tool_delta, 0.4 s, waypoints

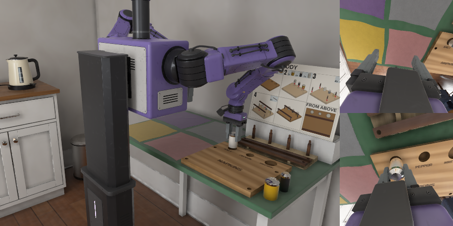R 294 489 1226, 0 100 0, 66 0 -75, 39. L 68 355 1428, 0 100 0, 65 0 -76, 94. Base. Camera 567, 0 29 96, 100 -1 0

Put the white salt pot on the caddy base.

R500499504500500500496 L500500500 B500500500
